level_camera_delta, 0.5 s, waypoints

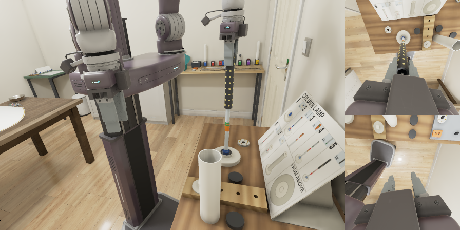R -146 189 384, 1 100 -1, -7 0 -100, 46. L 191 127 660, 0 100 1, -56 1 -83, 29. Base. Camera 547, -4 43 90, 100 9 0

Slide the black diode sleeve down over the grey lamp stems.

R500500500500500500500 L498645499500500500471 B500500500
